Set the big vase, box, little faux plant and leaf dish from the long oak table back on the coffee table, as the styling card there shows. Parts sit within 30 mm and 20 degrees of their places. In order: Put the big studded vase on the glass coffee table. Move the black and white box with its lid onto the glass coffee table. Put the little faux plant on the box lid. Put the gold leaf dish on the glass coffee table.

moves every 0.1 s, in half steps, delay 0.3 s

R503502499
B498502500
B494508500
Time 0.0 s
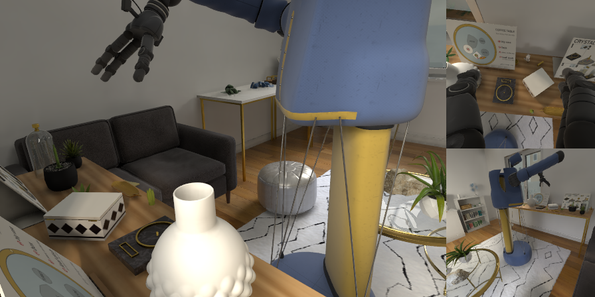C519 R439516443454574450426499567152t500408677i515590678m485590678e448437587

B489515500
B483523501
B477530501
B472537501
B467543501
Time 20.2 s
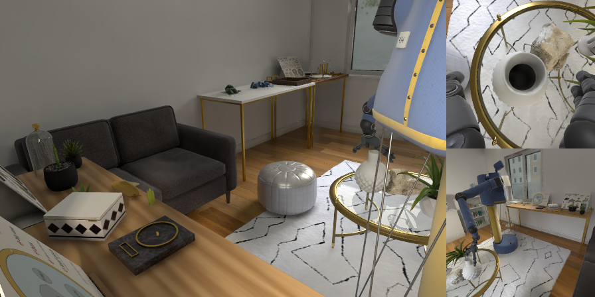C519 R721676689536587533570498429152t500389664i515608666m485608666e740519602

R382444456500486500500t500501501i500498501m500498501e484476522
R373462457501484498500t500509505i500493504m500493505e472488532
R367472455500482500500t500501500i500501499m500502499e464498536
R367474451498480499500t500505503i500497501m500498501e461504537
R371472444498480499500t500496498i500503498m500502499e459506537
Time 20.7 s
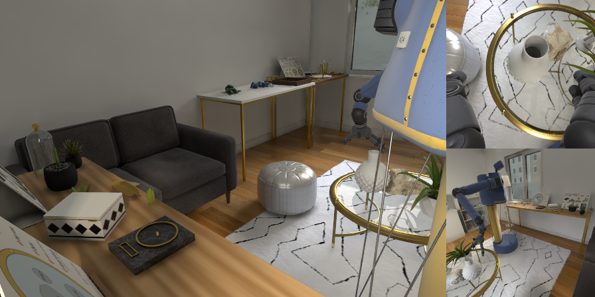C519 R696659678533587537577498436152t500392666i515605668m485605668e740509605

R373472440500478500500t500503502i500498502m500496503e452506538
R379474434500478500500t500508504i500494504m500492505e450504540
R381474430500478500500t500510505i500492505m500491505e445508542
R381474428500478500500t500495497i500504498m500505497e440510544
R383474424500478500500e430512547
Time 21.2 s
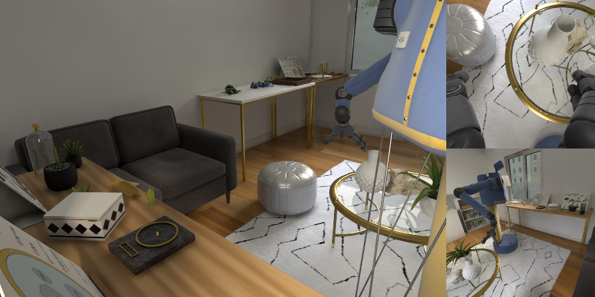C519 R663652664525587543588498452152t500397669i515603670m485602670e730510614

R386474419498476499500t500491496e422508551
R390474416498474499500m500503498e409506553
R392474415501474498500t500499500e396504561
R395474414500474500500e384498559
R415480429500478500500e395492550
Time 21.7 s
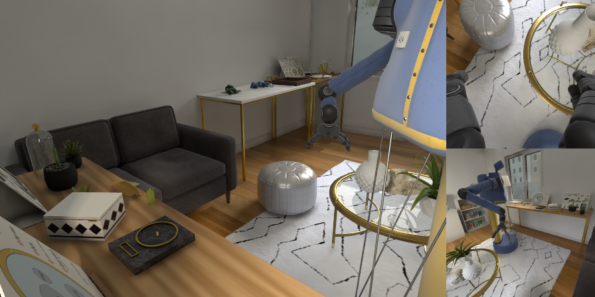C519 R633644644515587548596499472152t500392666i515606668m485606668e712512626

R441486451498484499500e404466544
R458490464499488497500e401450546
R461490465498490499500e402448537
R461492465498490499500e412460528
R459490460500486500500e410470519
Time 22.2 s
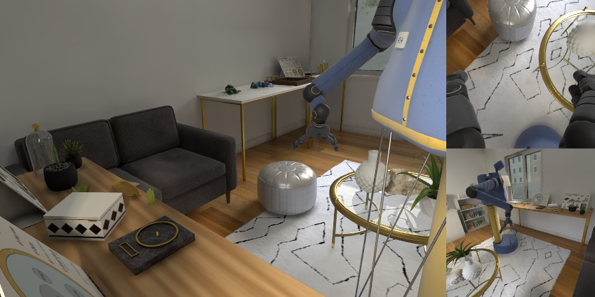C519 R614639628506586550599499490152t500392666i515606668m485607667e683506640

R443484452500482500500e391472519
R432482442500480500500e373474518
R422482438500476500500
R415480436500474500500
R409478434501472498500
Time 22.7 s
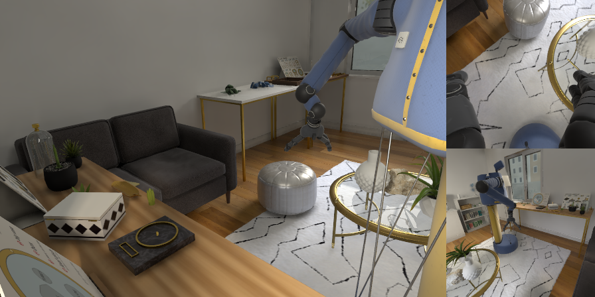C519 R600636617499586550600499504152t500392666i515606668m485607667e651497647

R399474432501470498500
R388472433500468500500
R383472435500468500500e414496480
R385472440500468500500e444508484
R383474440500470500500e450514485
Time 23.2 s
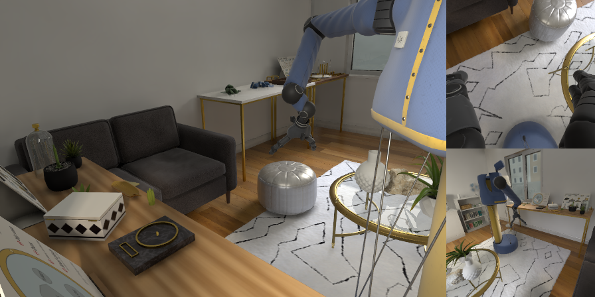C519 R575630601486586549596499530152t500392666i515606668m485607667e609492644

R378472442499470502500e448504484
R377470439499472502500e441486481
R377472439499474502500e440484477
R380468436499476502500e437478474
R382474437499476502500e440480472
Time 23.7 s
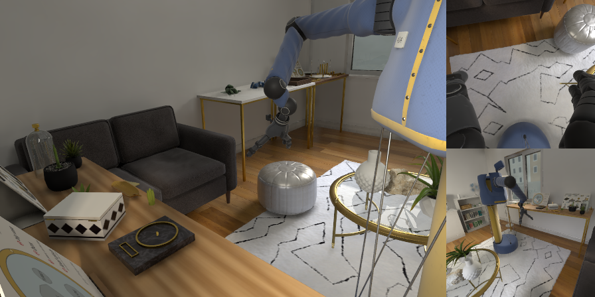C519 R543623586474586543584498554152t500392666i515606668m485607667e588492638

R382470433499476502500
R384470431499478502500
R386470428499478502500
R388472426499480502500e437484461
R389472423499480502500e436476454
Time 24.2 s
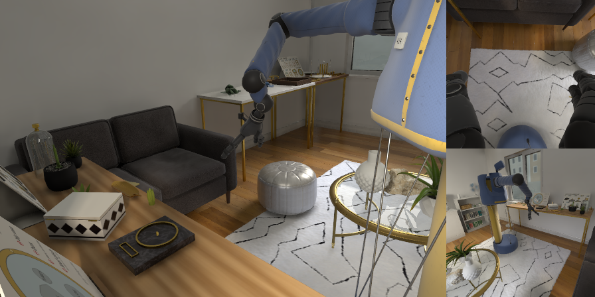C519 R511615569465586537571498570152t500392666i515606668m485607667e568488627

R391470419499480502500
R395472414499482502500
R400472411499482502500
R401472408499482502500e440488443
R402470406499482502500e443484439
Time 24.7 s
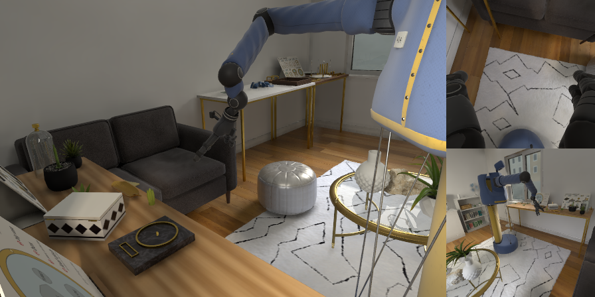C519 R482608549459586530558498582152t500392666i515606668m485607667e548483613

R405472403499482502500e442484435
R410472400499482502500e445490434
R412468396499484502500e448484431
R417470394499484502500
R420470391499484502500
